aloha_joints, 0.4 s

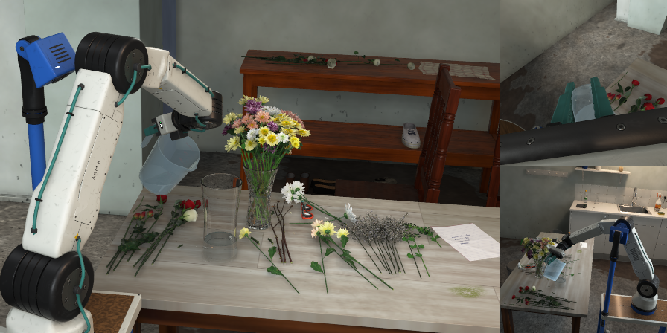R joints -70 26 97 73 63 -113, 287 658 328, -71 52 -46, 60 80 -2, 22. Camera 707 -1250 1000, -8 93 -37, 99 10 3
[-1.216, 0.452, 1.688, 1.273, 1.099, -1.981, 0.20]

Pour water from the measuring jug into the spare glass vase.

[-1.276, 0.274, 1.959, 1.053, 0.748, -1.741, 0.00]
